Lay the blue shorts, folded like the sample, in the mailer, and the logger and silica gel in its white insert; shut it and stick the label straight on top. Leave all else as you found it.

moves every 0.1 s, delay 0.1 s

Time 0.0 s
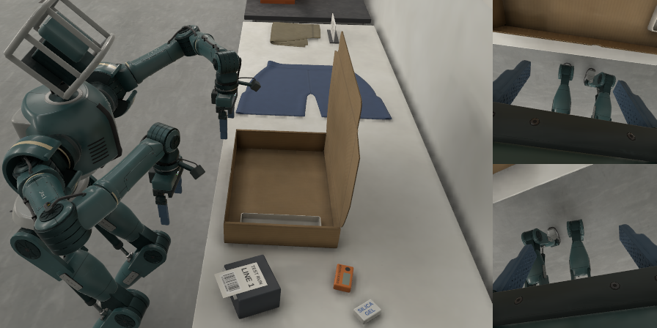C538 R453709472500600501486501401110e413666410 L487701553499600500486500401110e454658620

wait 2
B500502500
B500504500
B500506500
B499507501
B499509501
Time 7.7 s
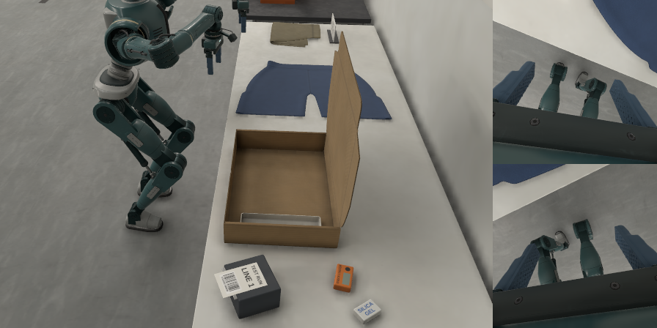C538 R469711677500600501474501403096e432666613 L496703762499600500515500401096e456658825

R509509495500517500495 L512511502500483500495
R511510495500517500500 L513513502500483500500
R511510494500517500495 L514514503500483500495
R512511494499516500500 L515515503500483500500e503502496
R513511493499516499495 L515515503500483499495
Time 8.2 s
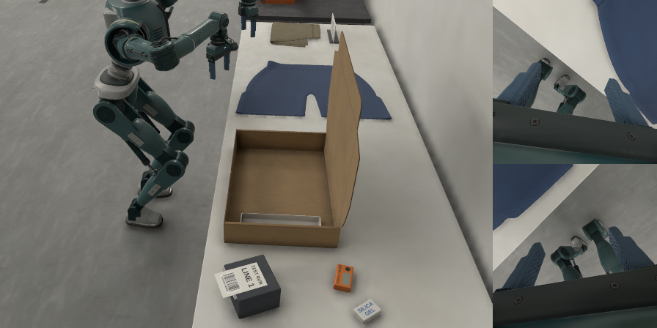C538 R474716674499600501444500417085e433668612 L503711764499600500546500411085e458661824

R512512493500517499500e500501500 L516515503500483499500
R512512493500517500495 L516516503500483500495
R513511493500517500500 L516515503500483500500
R513512493500517500495 L516516503500483500495
R513512493500516499500 L516516503500483499500
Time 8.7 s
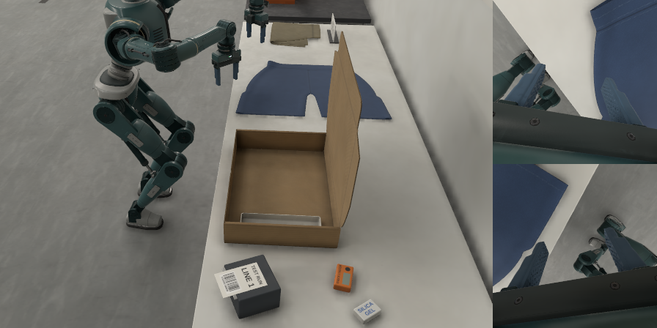C538 R481723671499600500421500439071e434670613 L512719765499600500573501431071e460664821

R512512493500516499495 L516515503500483499495
R511511494500517500500 L515514503500483500500
R511510494500517500495 L514514502500484500495
R511509494500517499500 L513513503500484499500e504503493
R510509495500517499495 L512512503500483500495
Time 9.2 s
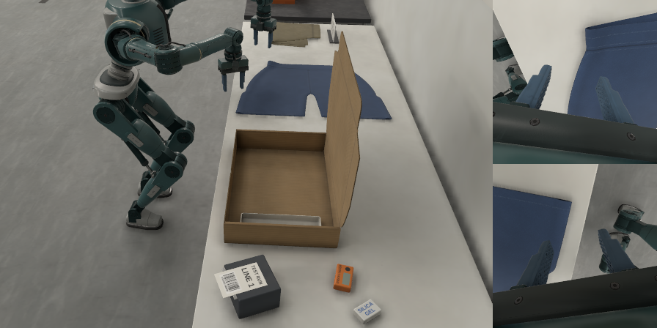C538 R488729667500600500405500468060e436672614 L520727767500600500591500458060e463668817

R509508495500516500500 L511510502500483500500
R508507495499516500495e503498503 L510510502500483500495
R506506497499517500500 L508508501500483499500
R505504498500516499500 L506506501500484499500
R503503498500509500500 L504503501500490500500
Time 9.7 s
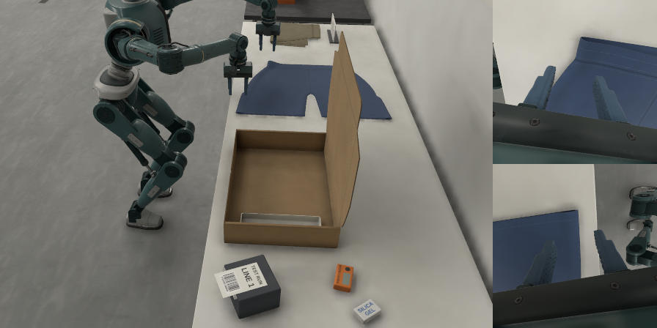C538 R492733665500600500400500500050e437673615 L526733768500600500599500490050e465671813

R501501499500503500500 L501501500
hold
hold
R500506500 L502506500
R500513500 L503513500
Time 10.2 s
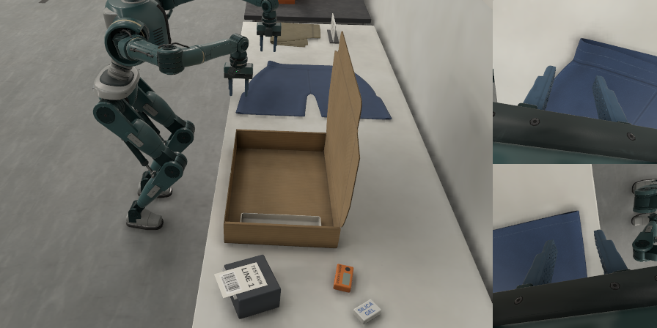C538 R493733665500600500400500505050e437673615 L526733768500600500600500495050e466671812

R499518500 L503518500500501500500
R499520501 L504520500
R499521501 L505521501
R499522500 L504522501500500499500e502508497
R500519500 L503519500
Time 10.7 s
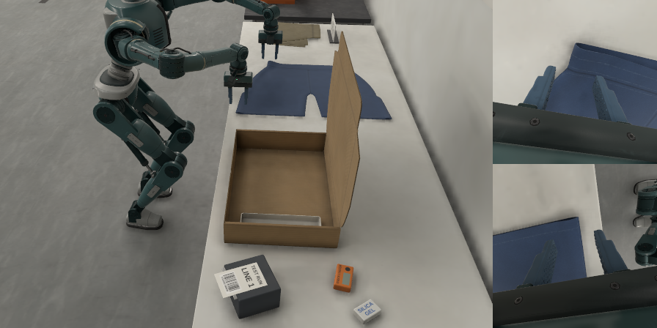C538 R492744665500600500400500505050e438677615 L529744768500600500600500495050e467677811

R500516500 L502516500
R500513500 L501513500
R499511500 L500510500
R500508500 L500509500
R500508500 L500508500
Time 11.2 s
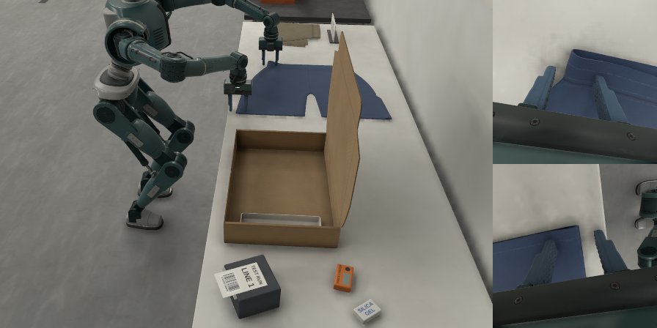C538 R492752665500600500400500505050e439681615 L529752768501600500600499494050e468680809

R500507500 L500506500
R499507500 L500505500
hold
hold
R499505500
R499503500
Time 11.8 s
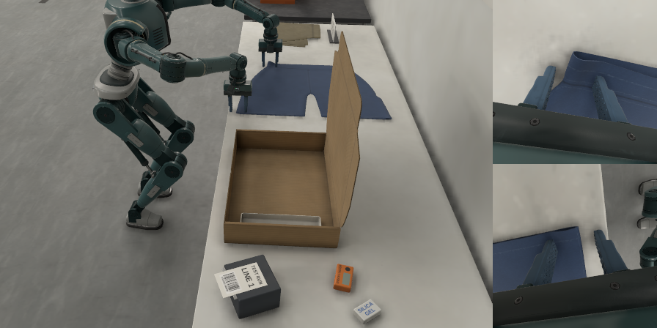C538 R493752665501600500400501505050e439681615 L529753768501600500600499495050e468681809

hold
hold
R499503500500500501490 L500503500500501501490
hold
L500504500500500501500
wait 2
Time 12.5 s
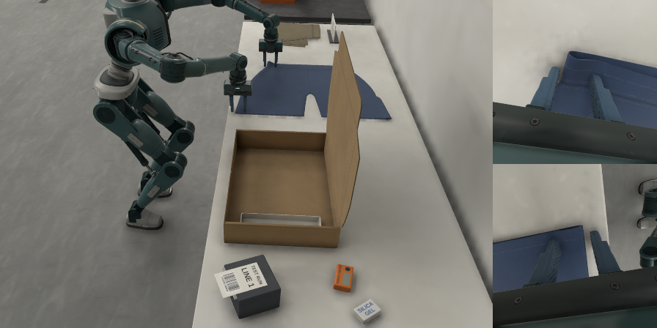C538 R493752665501600500400501505040e439681615 L530753768502600500600498494040e468682809

R499503499500500502490 L499504500500500501490
hold
R498503500500500501497 L498504501500500501497
hold
R499503499
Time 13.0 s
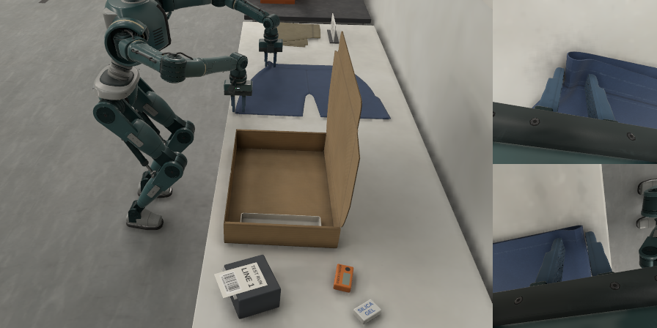C538 R493752665501600500400501505029e439681615 L530753768502600499600498494029e468681810

R499503499500500501490 L499504500501500502490
hold
L499504500500500501500
L499504501
hold
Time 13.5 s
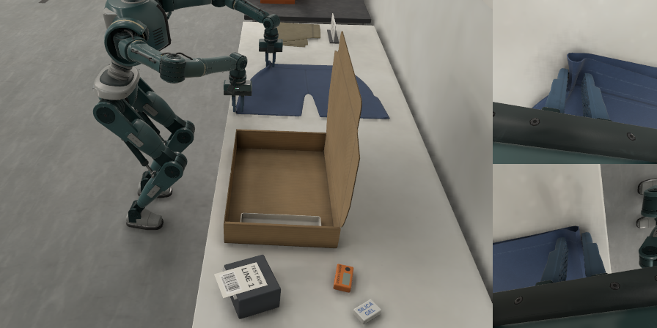C538 R492752665501600500400501505020e439681615 L530753768501600500600499494019e468682809

hold
R500503499500500501490 L499504501500500501490
hold
hold
hold
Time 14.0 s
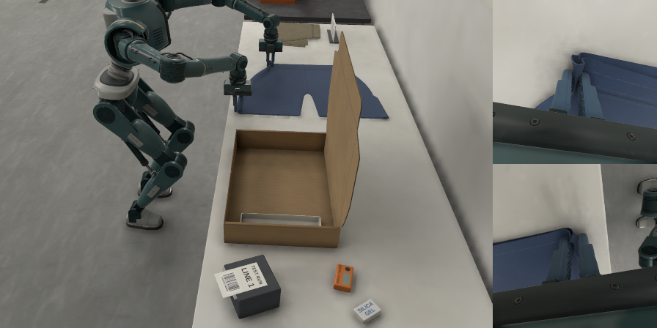C538 R492752665501600501400501505011e439681615 L530753768501600499600499494010e468682809

R499504499499500501495 L499504501501500501495
R499504499499500501495 L499504501501500501495
hold
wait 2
R500503499500501501490 L499504501500500501490
hold
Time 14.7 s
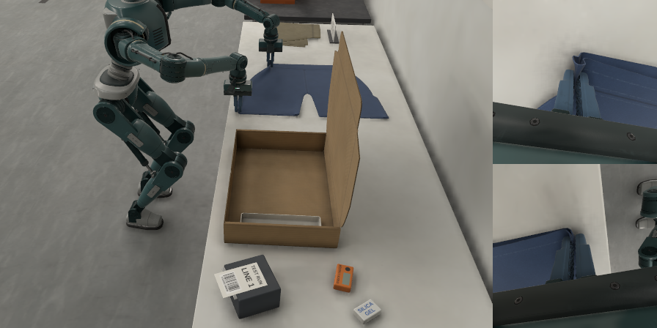C538 R492752665501600500400501505005e439681615 L529753768501600500600499494006e468682809

R500504499500500500500 L500504501
hold
hold
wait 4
R498500499 L499501501
R497497500 L497498501
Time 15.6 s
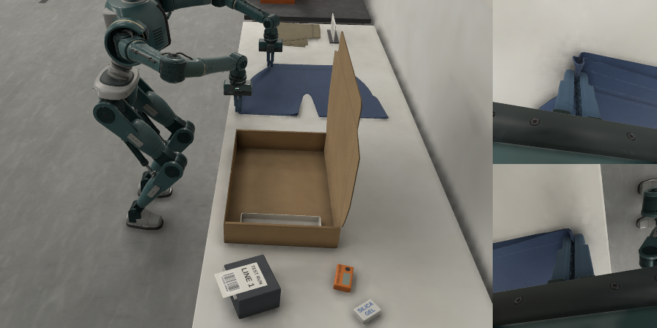C538 R492752665501600500400501505003e439681615 L529753768501600500600499494005e468682809

R496494500 L496495501
R495491500 L495492501
R495490500 L494492501
R494491500e497493498 L494493501
R493493500 L493495501
